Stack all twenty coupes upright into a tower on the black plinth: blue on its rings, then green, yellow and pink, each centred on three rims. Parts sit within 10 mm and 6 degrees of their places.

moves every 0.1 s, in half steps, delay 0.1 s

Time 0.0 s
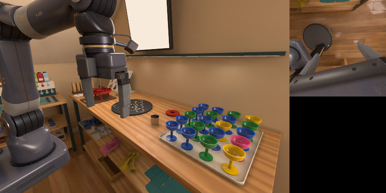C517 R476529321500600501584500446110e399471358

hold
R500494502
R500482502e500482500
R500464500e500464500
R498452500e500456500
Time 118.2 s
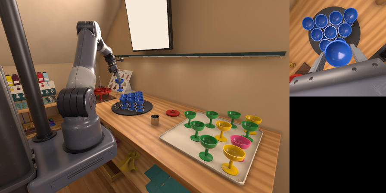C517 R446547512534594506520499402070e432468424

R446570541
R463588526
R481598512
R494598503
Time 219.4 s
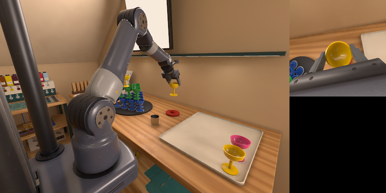C517 R549548486540576552580500439070e485467390

R408480559500484500500
R410480557502484500500
R412478557502486500500
R410478557500486500500
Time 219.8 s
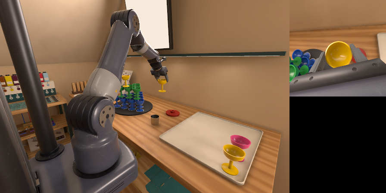C517 R531545498534576556585499448070e480468393

R410478557500486500500
R412478557502486500500
R412478557502488500500
R410480557500488500500
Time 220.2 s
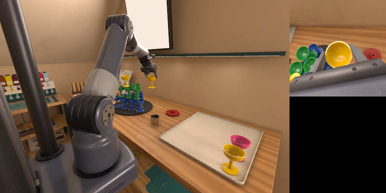C517 R509540513528575559591500458070e472471400

R410480557500488500500
R412480557502490502500
R414480558502492502500
R416484556500492500500
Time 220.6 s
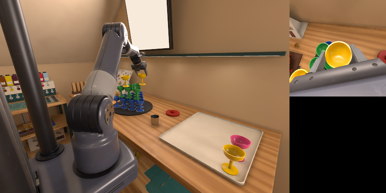C517 R491536525523576561594500465070e467476406

R429492545500492500500
R451500529
R477500512502498500500
hold
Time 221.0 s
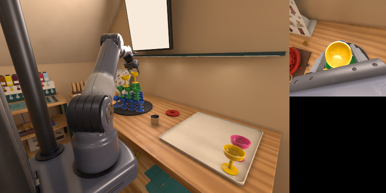C517 R476535536520576562595500469070e460486414

hold
hold
R500498498
hold
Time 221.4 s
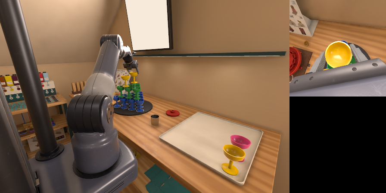C517 R475535536520576562595500470070e460486414

R498504496
R495512491
R495518491
R497518492
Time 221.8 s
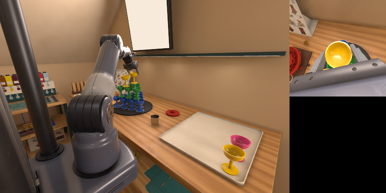C517 R475537535520576562595500470070e460485414

R499516494
R500510496
R500504498500500500514
hold
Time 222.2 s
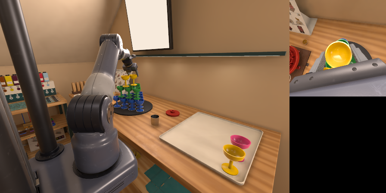C517 R474541535520576562595500470070e460485414

hold
hold
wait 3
R500498496
R503498494
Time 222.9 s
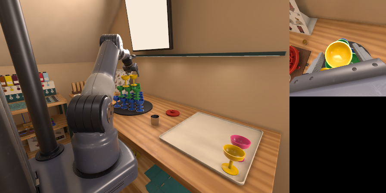C517 R474541535520576562595500470084e460485414

hold
hold
hold
R501474492
R504454484
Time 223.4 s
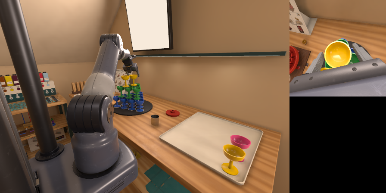C517 R475541534520576562595500470084e460484413

R523454456
R544472426500502500503
R554490407498504500500
R554506405498504502500
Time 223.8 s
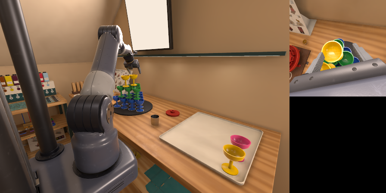C517 R481533523521576562595500469087e463471401

R554516407498504502500
R554520407496504502500
R554524407496504500500
R554524407496506500500
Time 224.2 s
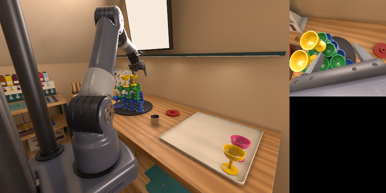C517 R492536506521577560594500466087e466463391

R554524407496506502500
R553524409496506502500
R553524409496506502500
R554524407496506502500
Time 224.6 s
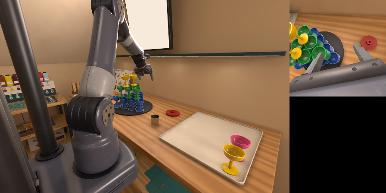C517 R503542486523578558593500462087e469457379

R554524407496506502500
R554524407496506502500
R554524407496506502500
R554524407496506502500
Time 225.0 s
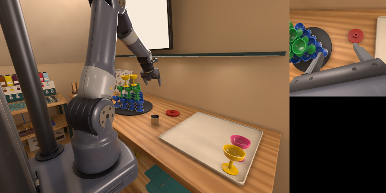C517 R515547466525580555591500458087e471453369

R555524409496506502500
R555524409496506502500
R554526407496506502500
R554526407496506502500
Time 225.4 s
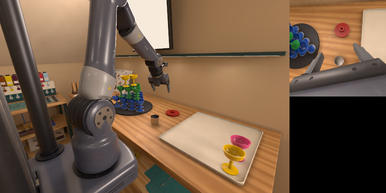C517 R527552446526582551589500455087e473452362

R553524409496506502500
R553524409496506502500
R553526409496506502500
R554526407496506502500
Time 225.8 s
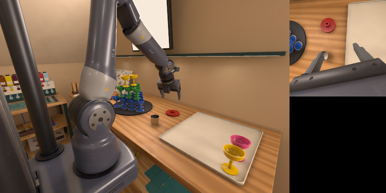C517 R539558426527583548587500451087e476451357

R553526409496506502500
R554526407496506502500
R553524409496506502500
R553524411496506502500
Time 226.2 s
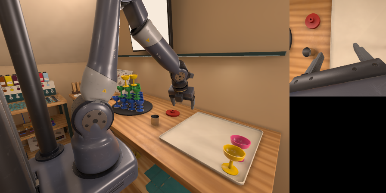C517 R552564403528585545584501446087e484452352

R553526409496506502500
R553526409496506502500
R553524409496506502500
R553524411496506502500
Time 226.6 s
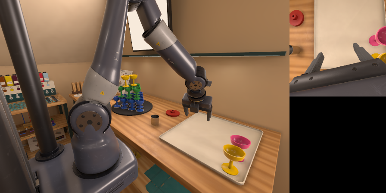C517 R564570384528587541582501443087e494455347

R553524411
R553524409498504500500
R553524409496504502500
R551522415496504502500
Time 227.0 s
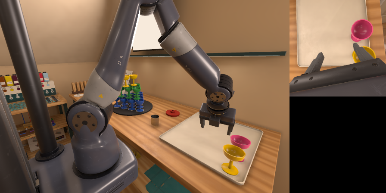C517 R574575366529587540581500441087e502459341

R539518432
R527514450
R515506473
hold
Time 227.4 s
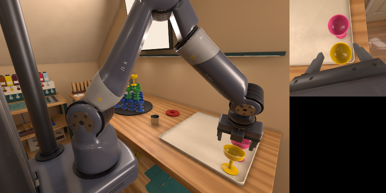C517 R583579351528588538580500440087e510464335

R498498500500502500500
R498500502
R498502502
R495516506498500500500
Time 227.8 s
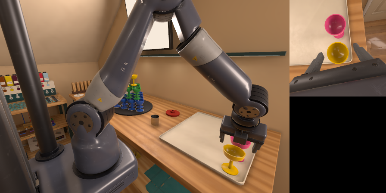C517 R584579350529588538579500439087e510465334

R493530509
R495536508
R498532502500502500497
R498522500
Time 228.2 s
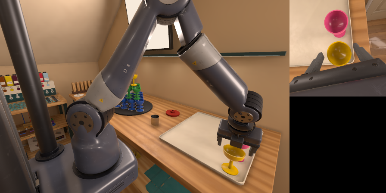C517 R583586351529588537579500439086e514467335

R498510500
hold
hold
R498500500500500500481
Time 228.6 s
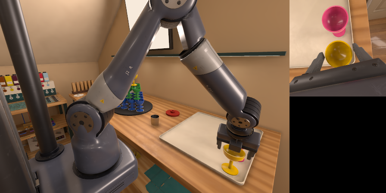C517 R583588351529588537579500438084e515468335

hold
hold
R500500500
hold
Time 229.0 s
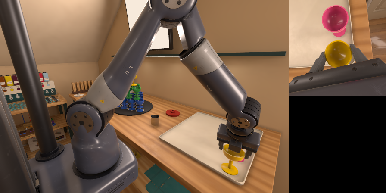C517 R583588351529588537579500438070e515468335

R500500500500500500494
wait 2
R498476500500498498500
R494452503
R482432522500496500500
R469424545500494500500
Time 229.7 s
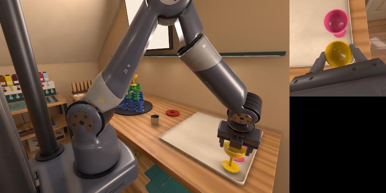C517 R583583352529588537579500439070e512466335

R457430564500492500500
R450446573500490500500
R446458581500488500500
R443466585500486500500
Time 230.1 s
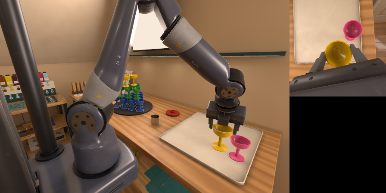C517 R575569364527588538582499443070e498457341

R441470588502484502500
R441474586502482502500
R441476586502482500500
R441476586502482500500
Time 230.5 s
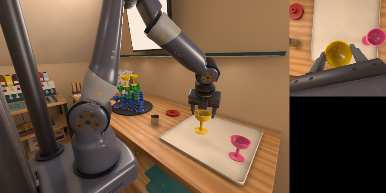C517 R562562384522588541589500453070e487453346

R441476586500480500500
R443478587500480500500
R443476589502480500500
R443476587502478500500
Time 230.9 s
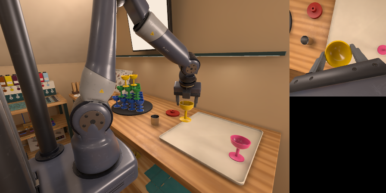C517 R549557403516588544594499466070e480451350

R441474586502478500500
R441474588500478500500
R443476587500478502500
R443476587502478502500
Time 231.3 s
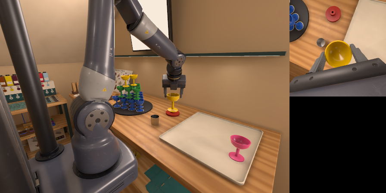C517 R536552422509588546598499482070e475450354

R443476585502478500500
R443476585502478500500
R443476587502478500500
R441476586500478500500
